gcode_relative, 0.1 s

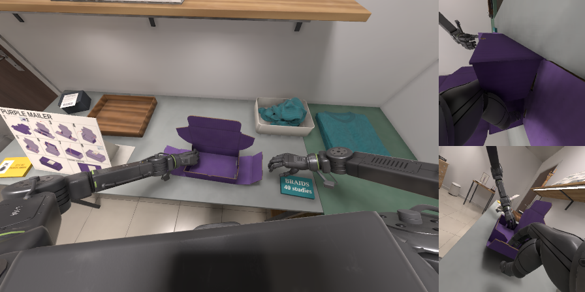R 322 -257 116, -2 41 -91, 41 83 37, 37, tips 13 18 104, 18 66 105, 4 69 105, -10 69 102, -23 70 92. L 481 80 20, 71 -19 -67, 21 98 -5, 0, tips 11 -26 103, 17 -37 104, 6 -36 104, -10 -40 101, -22 -40 91. Base. Head -6 57. Camera 120 -8 662, 54 -5 -84, -10 -100 0

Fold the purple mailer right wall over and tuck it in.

T1 G91 G1 X-0.2 Y-0.3 Z-0.3 A0.0 B0.0 C0.0 S43.5
